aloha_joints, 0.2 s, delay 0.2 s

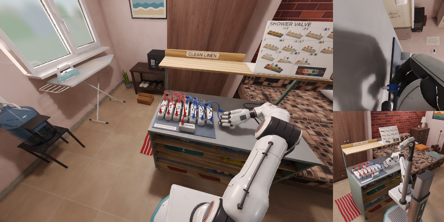R joints 29 59 58 6 123 128, 704 -114 873, 50 56 -66, -72 70 4, 12, tips 24 44 154, 25 92 157, 9 62 105, -14 57 92, -30 56 82. Torso joints 470. Base. Head 14 43. Camera 23 174 1541, 71 17 -69, 23 -97 0
[0.501, 1.023, 1.020, 0.104, 2.153, 2.232, 0.09, 0.024, 0.044, 0.154, 0.025, 0.092, 0.157, 0.009, 0.062, 0.105, -0.014, 0.057, 0.092, -0.030, 0.056, 0.082, 0.470, 0.000, 0.000, 0.000, 0.236, 0.757]

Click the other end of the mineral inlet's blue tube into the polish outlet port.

[0.501, 1.023, 1.020, 0.104, 2.153, 2.232, 0.09, 0.024, 0.044, 0.154, 0.024, 0.091, 0.156, 0.008, 0.062, 0.110, -0.014, 0.057, 0.094, -0.030, 0.056, 0.084, 0.470, 0.000, 0.000, 0.000, 0.236, 0.757]
